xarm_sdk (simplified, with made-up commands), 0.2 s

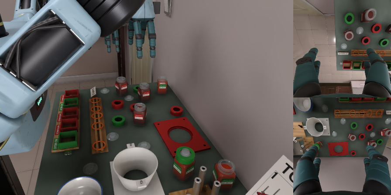R 404 81 344, 0 0 -100, 0 100 0, 112, tips 19 -66 131, 19 66 131, -19 66 131, -19 -66 131. L 354 462 237, 0 0 -100, 0 -100 0, 112, tips 19 66 131, 19 -66 131, -19 -66 131, -19 66 131. Base. Camera 259 -534 538, 22 83 -51, 97 -25 2
right.set_servo_cartesian([404.1, 80.6, 344.4, -179.9, -0.1, 180.0])
right.set_gripper_position(850)
right.move_thumb(18.6, -65.9, 131.2)
right.move_index(18.6, 65.7, 131.2)
right.move_middle(-18.6, 65.7, 131.2)
right.move_ring(-18.6, -65.7, 131.2)
left.set_servo_cartesian([354.2, 461.8, 236.9, 179.9, 0.1, 0.0])
left.set_gripper_position(850)
left.move_thumb(18.6, 66.1, 131.0)
left.move_index(18.6, -66.2, 131.0)
left.move_middle(-18.6, -66.1, 131.0)
left.move_ring(-18.6, 66.1, 131.0)
base.move(0.0, 0.0, 0.0)

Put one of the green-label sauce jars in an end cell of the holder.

right.set_servo_cartesian([418.5, 58.5, 327.9, -179.8, -0.2, 179.0])
right.set_gripper_position(721)
right.move_thumb(18.6, -53.8, 131.2)
right.move_index(18.6, 53.7, 131.2)
right.move_middle(-18.6, 53.7, 131.2)
right.move_ring(-18.6, -53.7, 131.2)
left.set_servo_cartesian([354.2, 461.9, 236.9, 179.9, 0.1, 0.0])
base.move(-0.2, -0.1, 0.0)
